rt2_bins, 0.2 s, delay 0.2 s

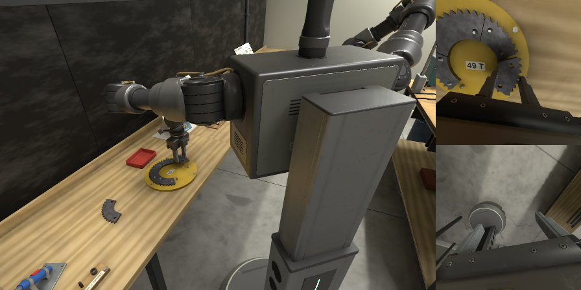R 368 -411 229, 0 0 -100, 0 -100 0, 110. L 498 317 50, 0 0 -100, 68 -73 0, 45. Base. Camera -453 357 712, 82 -20 -54, -25 -97 -3

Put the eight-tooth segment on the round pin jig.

0 128 128 128 128 128 128 0 128 128 122 128 128 128 174 128 128 128
